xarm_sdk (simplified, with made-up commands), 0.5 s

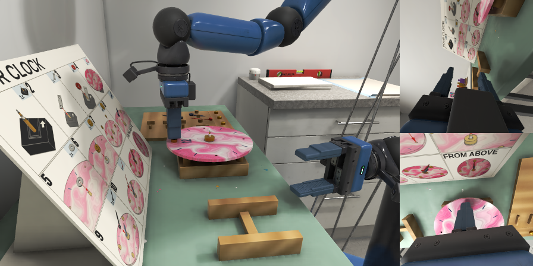R 596 86 929, 0 -1 -100, 17 -99 1, 0. L 368 263 920, 96 28 0, 0 0 -100, 60. Base. Camera 574 682 1157, -6 -93 -36, -100 6 1
right.set_servo_cartesian([595.7, 86.3, 929.0, 179.7, 0.0, 9.9])
right.set_gripper_position(0)
left.set_servo_cartesian([367.9, 262.6, 920.5, -90.0, -0.1, -73.8])
left.set_gripper_position(539)
base.move(0.0, 0.0, 0.0)

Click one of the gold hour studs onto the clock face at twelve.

right.set_servo_cartesian([595.3, 85.7, 920.9, 179.7, 0.0, 9.9])
base.move(0.2, 0.1, 0.0)
